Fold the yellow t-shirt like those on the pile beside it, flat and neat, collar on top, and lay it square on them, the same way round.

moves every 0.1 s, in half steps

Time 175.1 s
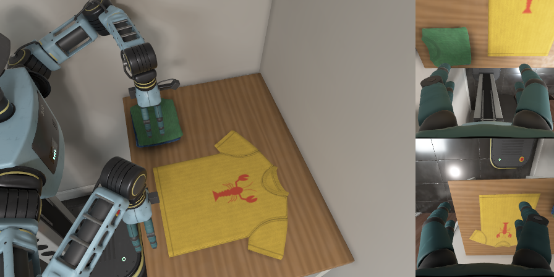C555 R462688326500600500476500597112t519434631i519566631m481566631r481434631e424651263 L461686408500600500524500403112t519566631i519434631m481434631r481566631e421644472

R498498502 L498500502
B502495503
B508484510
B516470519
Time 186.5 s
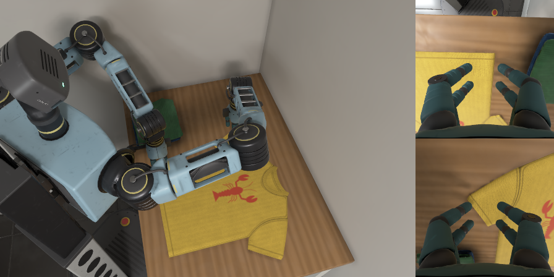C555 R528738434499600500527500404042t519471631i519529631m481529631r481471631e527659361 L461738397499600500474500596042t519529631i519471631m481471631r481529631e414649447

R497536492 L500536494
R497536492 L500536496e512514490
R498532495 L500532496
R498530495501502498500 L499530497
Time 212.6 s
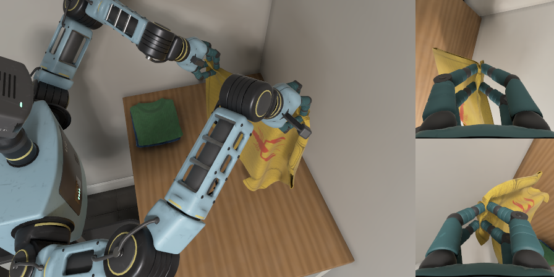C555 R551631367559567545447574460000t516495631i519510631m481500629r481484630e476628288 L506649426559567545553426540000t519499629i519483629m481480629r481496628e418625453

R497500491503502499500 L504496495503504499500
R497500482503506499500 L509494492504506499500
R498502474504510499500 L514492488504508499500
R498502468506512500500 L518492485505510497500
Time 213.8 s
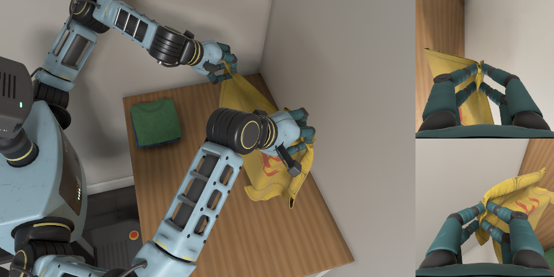C555 R551633350570560538443580480000t516495631i519509631m481499629r481484630e473630272 L519644418570561538558421520000t519498629i519483629m481480629r481496628e424624447

R493506445511522497500 L543482470512522496500
R493508443511522497500 L544480468512522496500
R493508443511522497500 L547480467512522496500
R493508445511522497500 L547480465512524496500
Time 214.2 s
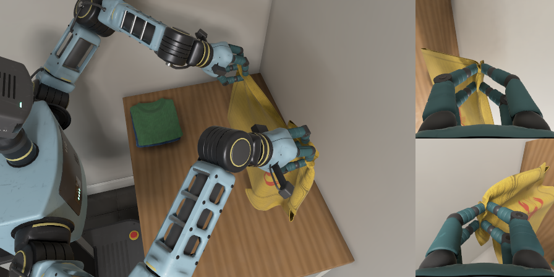C555 R551634342575557534443581491000t516495631i519510631m481499629r481484630e471632264 L526642413574558534558419510000t519498629i519483629m481480629r481496628e428624444

R492508447511522497500 L548480463512524496500
R492508447511522497500 L548480463512524496500
R492508447511522497500e481508467 L548482463512524496500
R492508449511524497500 L549480461512522496500
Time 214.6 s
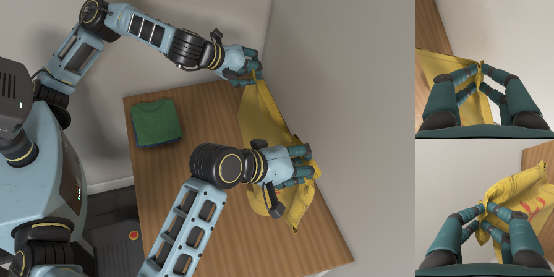C555 R550636332580553527444583505000t516496631i519510631m481499629r481484630e468634257 L535638406580554527557418495000t519498629i519483629m481480629r481496628e432625439

R493506451511522497500t503536470 L549480461510522495500
R492508455509522499500 L548482463510522495500
R495510458509522499500 L547484465510522495500
R496506461509520499500 L545484464509520497500
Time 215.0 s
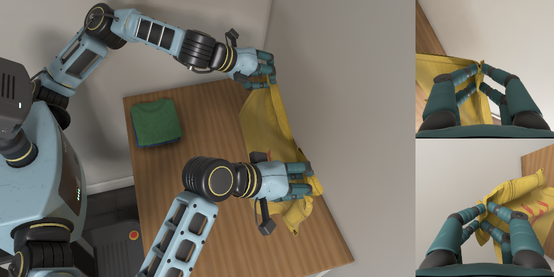C555 R549637324584550520446583516000t516497630i519510631m481499629r481484630e465636253 L543636400584551520554418484000t519498629i519483629m481480629r481496628e436626433

R493506462509520499500t503535471 L541484465509520497500
R493504464509518499500 L537484466509518497500
R494504468508516496500 L533484469510518495500
R494504473507516498500i500450450 L531486470508516496500
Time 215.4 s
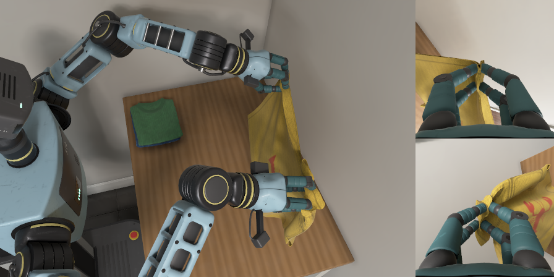C555 R549638319586549515449582525000t517497630i519511632m481499629r481484630e463637250 L549634394586550515552418475000t519498629i519483629m481480629r481496628e440627427

R494504475507514498500 L528486471508514496500
R495502477507514498500 L525488475508514496500
R494502479507512498500 L520490477506512496500
R495500482505510497500 L517492480505510497500
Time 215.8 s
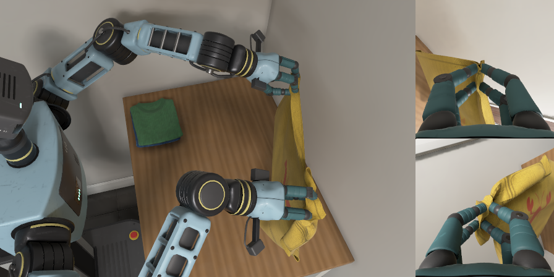C555 R548639314588547510452582533000t517497630i519511632m481499629r481484630e462639248 L555632389587548510548419467000t519498629i519483629m481480629r481496628e443629422

L511494487
hold
R496498499500502500500
hold
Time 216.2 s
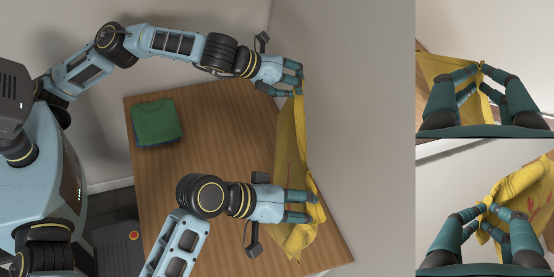C555 R548639313588547508453582534000t517497630i519511632m481499629r481484630e462639247 L556631388588547509547419466000t519498629i519483629m481480629r481496628e444630419

hold
hold
hold
hold
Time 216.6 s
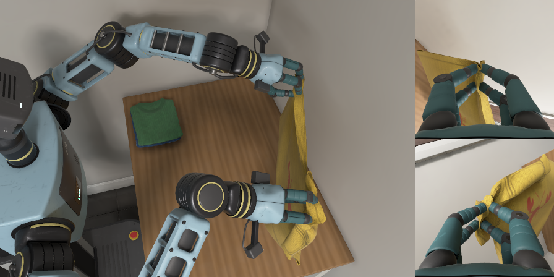C555 R548639313588547508453582534000t517497630i519511632m481499629r481484630e462639247 L556631388588547509547419466000t519498629i519483629m481480629r481496628e444630419

R497498503
hold
hold
hold
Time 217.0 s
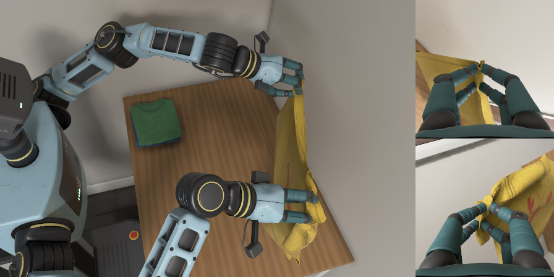C555 R548639313588547508453582534000t517497630i519511632m481499629r481484630e462639247 L556631388588547509547419466000t519498629i519483629m481480629r481496628e444630419

hold
hold
hold
hold
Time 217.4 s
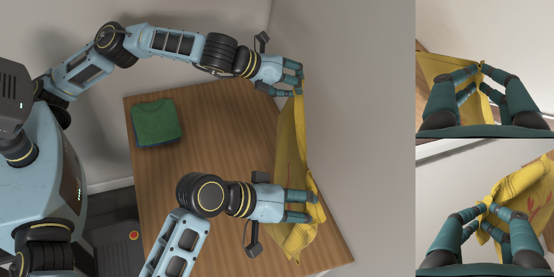C555 R548639313588547508453582534000t517497630i519511632m481499629r481484630e462639247 L556631388588547509547419466000t519498629i519483629m481480629r481496628e444630419

hold
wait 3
R493502502501500503500 L493502502
R489506503501498504500 L489506503501500504500
R484510503502498507500 L484510503500498506500
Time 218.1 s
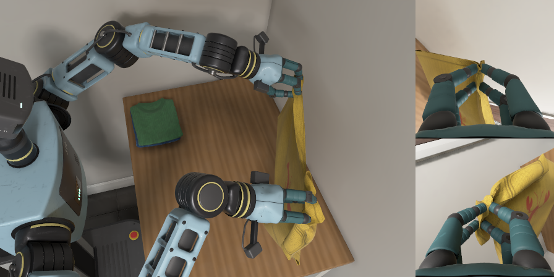C555 R548640313587548509452581534000t517497630i519511632m481499629r481484630e462639247 L555632388587548509548419466000t519498629i519483629m481480629r481496628e444630420

R482514503502498507500 L480512502501498509500
R480516502501498509500 L480514504501498509500
R479516501501496509500 L478516503501496509500
R476518503501496511500 L477518505501496509500
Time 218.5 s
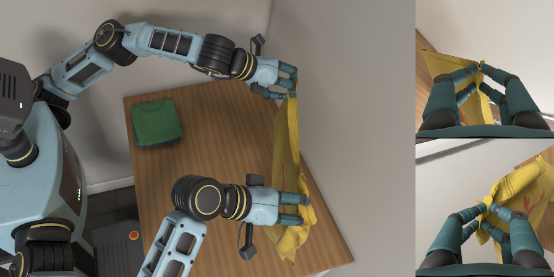C555 R545642313585552510448578534000t517497630i519511632m481499629r481484630e462640246 L553634388585552510552422466000t519498629i519483629m481480629r481496628e444629421

R475518505501496511500 L475520505501496511500
R473520504501496511500 L473522506503496511500
R473522504500496513500 L472524503502496513500
R472524503502496513500 L470526503502496513500
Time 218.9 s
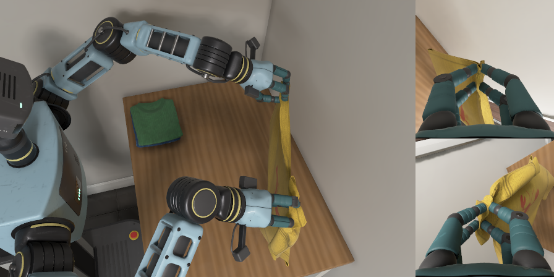C555 R542646314582557512443575533000t517497630i519511632m481499629r481484630e461641245 L549638389582556513557425467000t519498628i519483629m481480629r481496628e443629422

R470526503501494515500 L470526503501494515500
R469526505501494515500e492502491 L469526505501494515500
R467528504501494515500 L467528506501494515500
R465528503501494515500 L465530505501494515500
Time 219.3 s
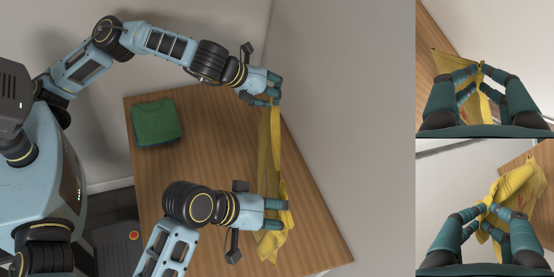C555 R536651314576563516435569532000t517497630i519511632m481499629r481484630e460642243 L544643389576563516565431468000t519498628i519483629m481480629r481496628e442628423

R465530503501494515500 L463532505501494515500
R463532505501494517500 L463532505503494518500e494496504
R463532505503494518500 L463532505503494518500e492496504
R460534506503494518500 L460534506503494518500
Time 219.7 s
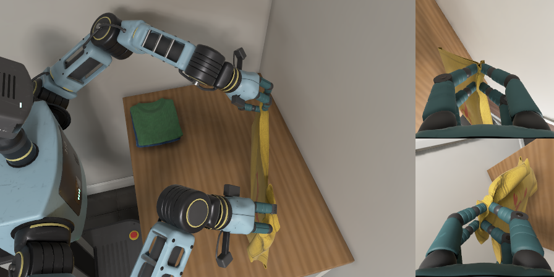C555 R531656315569570519428563530000t517497630i519511632m481499629r481484630e458644242 L539649389569570519572437470000t519498628i519483629m481480629r481496628e441627425

R460534506503494518500 L460534506501494517500
R461536504501494517500 L458536505501494517500
R460536506501494517500 L458536505501494517500
R458536505500494519500 L458538505502494520500
